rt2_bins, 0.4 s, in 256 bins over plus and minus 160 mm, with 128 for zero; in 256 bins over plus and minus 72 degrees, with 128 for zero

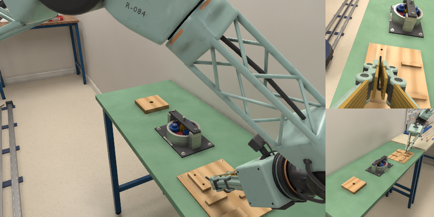R 683 -527 80, 9 72 -68, 99 -12 0, 4. Base. Camera 256 -855 575, 52 71 -47, 80 -59 0

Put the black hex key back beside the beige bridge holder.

0 117 101 108 146 126 127 255 128 128 128
